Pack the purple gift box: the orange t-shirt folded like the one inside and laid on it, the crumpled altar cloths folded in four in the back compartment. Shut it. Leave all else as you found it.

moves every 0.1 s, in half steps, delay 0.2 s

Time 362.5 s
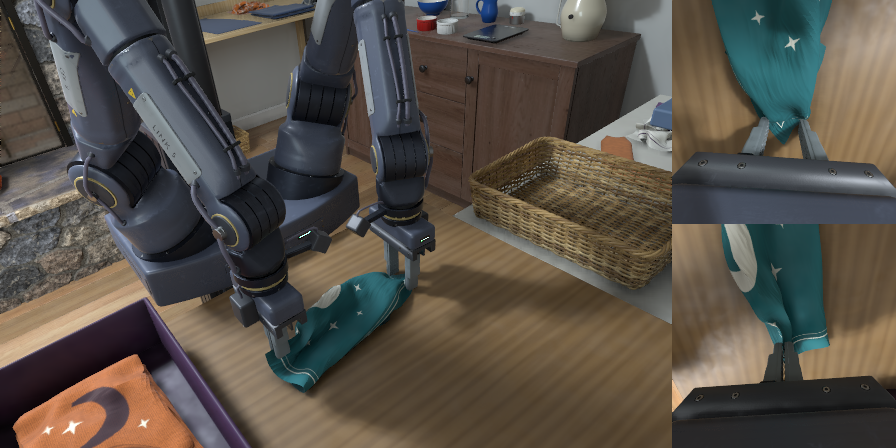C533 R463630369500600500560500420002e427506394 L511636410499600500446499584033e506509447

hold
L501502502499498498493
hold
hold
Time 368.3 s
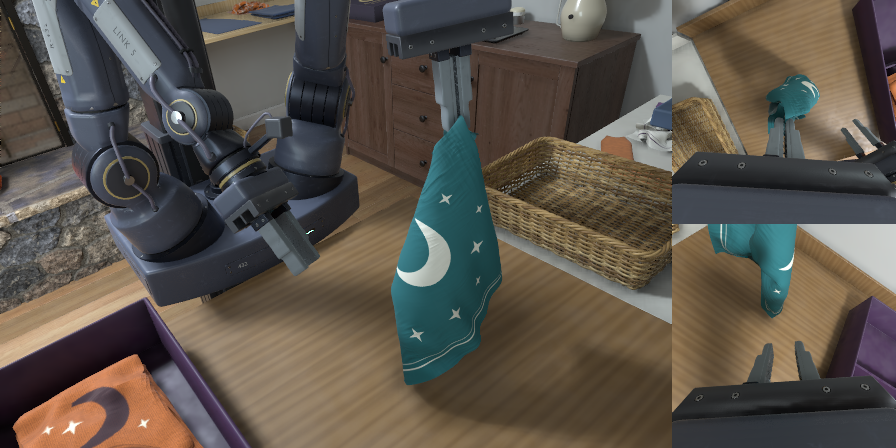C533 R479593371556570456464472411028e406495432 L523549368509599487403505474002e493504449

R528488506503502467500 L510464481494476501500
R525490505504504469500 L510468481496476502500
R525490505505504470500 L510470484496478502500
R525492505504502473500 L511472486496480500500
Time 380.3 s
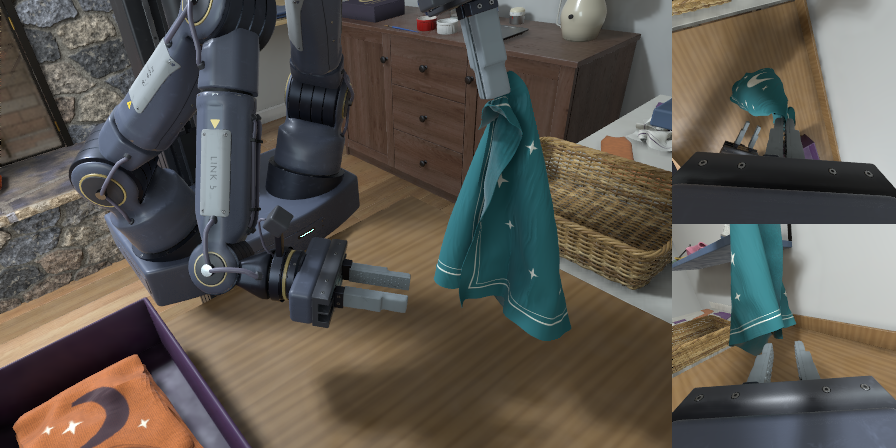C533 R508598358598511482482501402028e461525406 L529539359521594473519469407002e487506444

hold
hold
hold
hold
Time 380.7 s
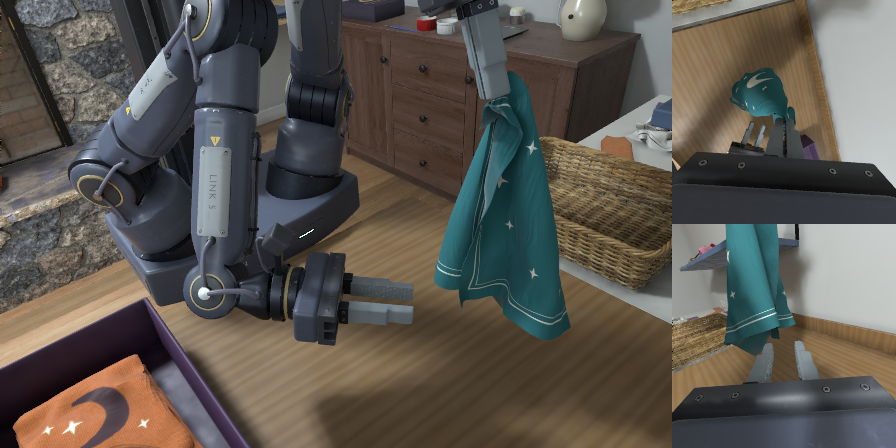C533 R509599356599511487487501401028e462526404 L529539359521594473519469407002e487506444

R507498501499496498500
R514500502499494498500
R521502501499492498500
R523502501499490498500
R525500501499488498500
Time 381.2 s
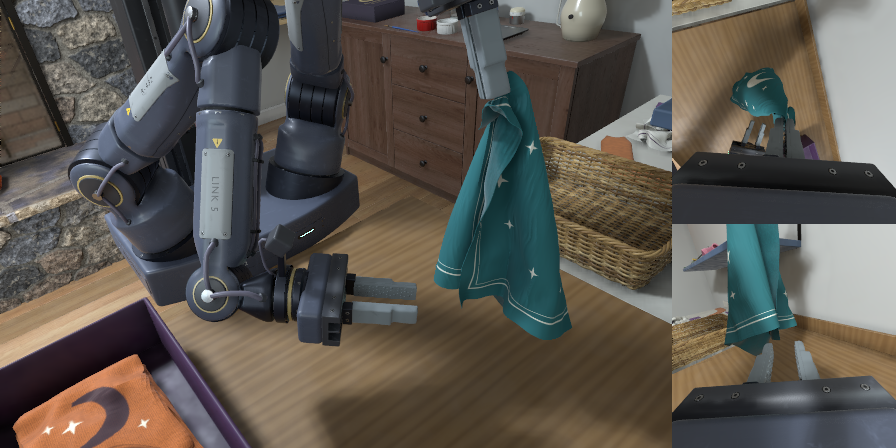C533 R511599356599510490490500400028e462528403 L529539359521594473519469407002e487506444

R528500501499488498500
R530502502501488497500e512522492
R532502501500488496500
R530500502499490498500
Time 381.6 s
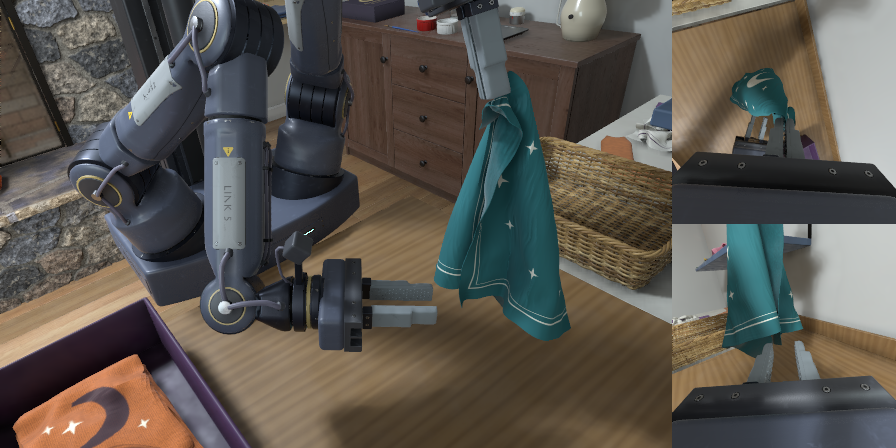C533 R517599355600508499499500400028e464531401 L529539359521594473519469407002e487506444

R529498503499494498500
R529496503
R529498503
R527498504
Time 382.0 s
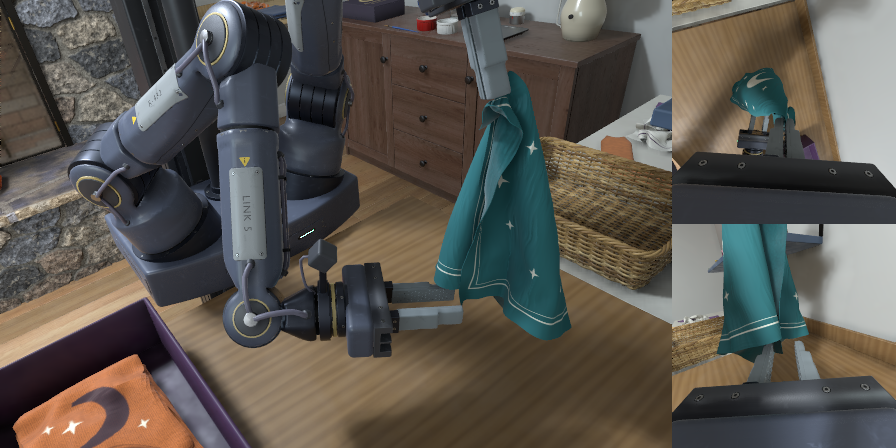C533 R523600356600507505505500400028e465533400 L529539359521594473519469407002e487507444

R522500504
R517498502
R514498502
R510498502
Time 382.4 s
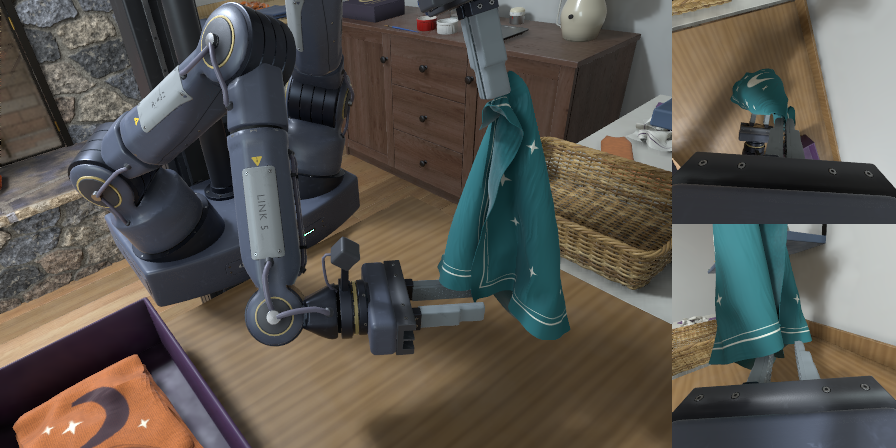C533 R529600356600507505505500400028e466534401 L529539359521594473519469407002e487507444

hold
hold
hold
hold
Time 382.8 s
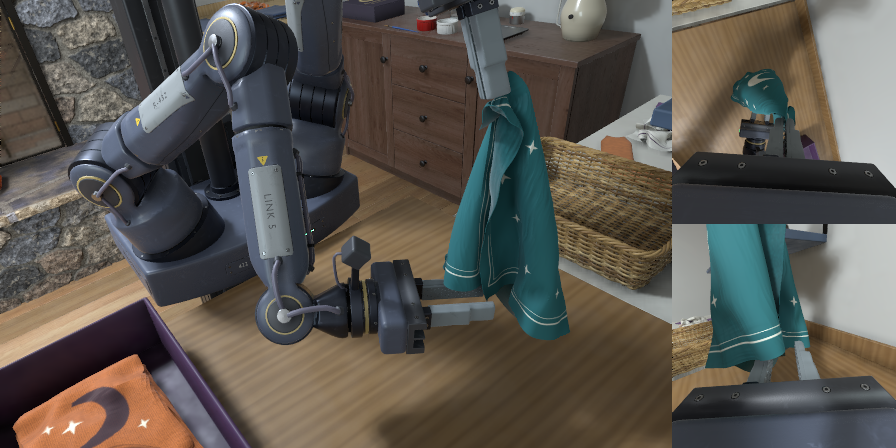C533 R531600356600507505505500400028e466534401 L529539359521594473519469407002e487507444

hold
hold
hold
hold
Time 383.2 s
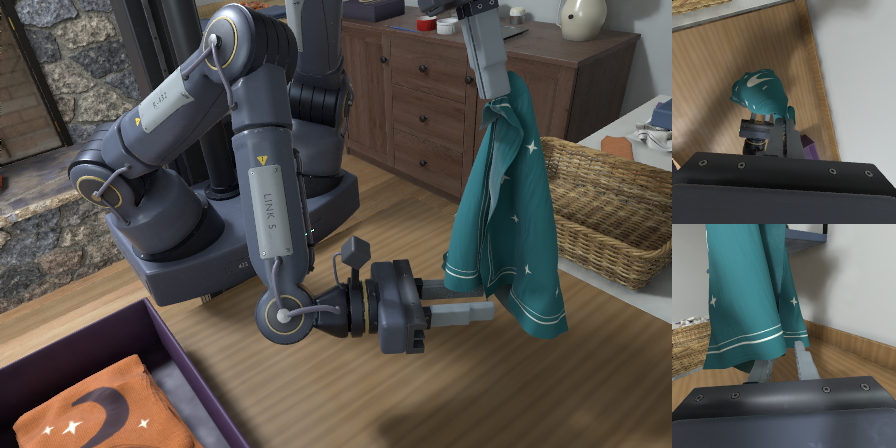C533 R531600356600507505505500400028e466534401 L529539359521594473519469407002e487507444

R494498501500496500500
R489498501499492498500
R485498501501490497500e503514485
R483500502501488497503
R481500503500488496500
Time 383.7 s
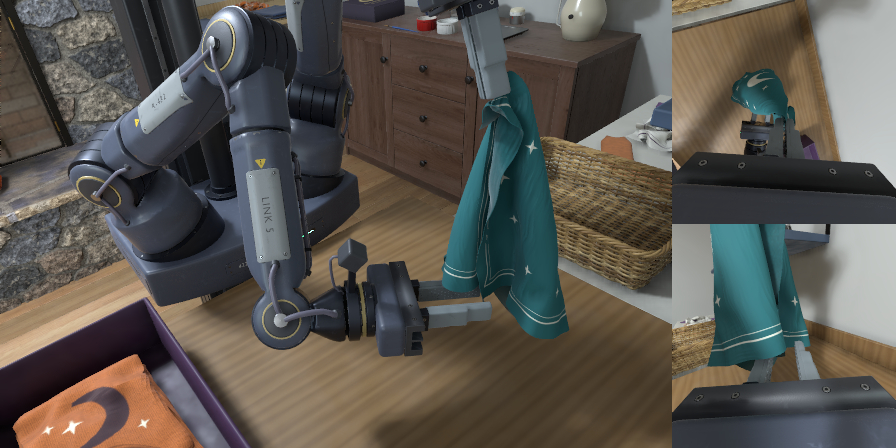C533 R529600356599506509509500400028e466535400 L529539359521594473519469407002e487506444

R480500501502486495504
R481498503502486495500
R480500501500486496505
R481500503500486496500
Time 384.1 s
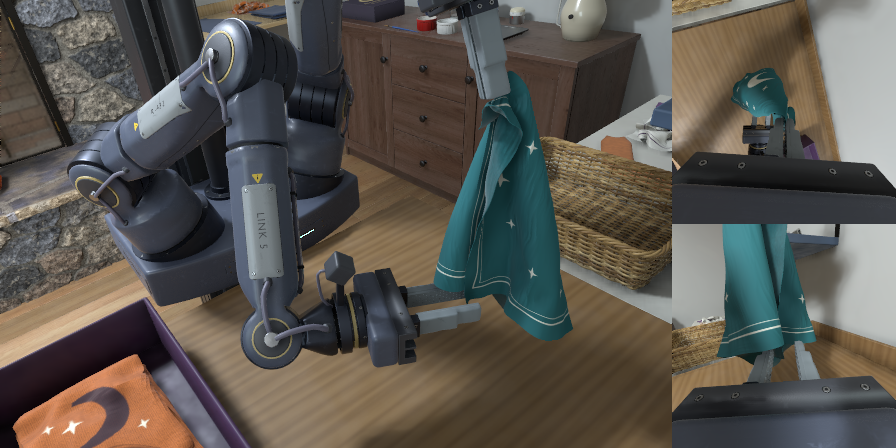C533 R525600356598502518518500402032e466538395 L529539359521594473519469407002e487506444

R482500500500488496500
R485498501500490496500
R488498502501492497500e491506478
hold
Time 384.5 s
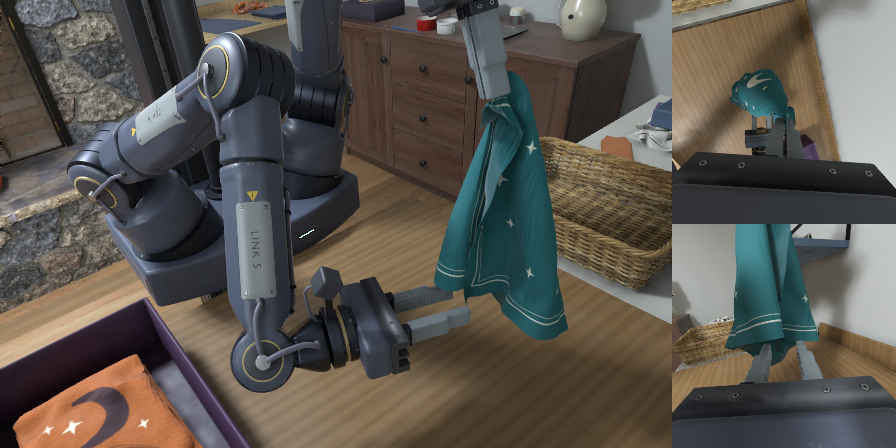C533 R522600356596499527527500404033e465540391 L529539359521594473519469407002e487506444

R496498502500498500500
hold
hold
hold
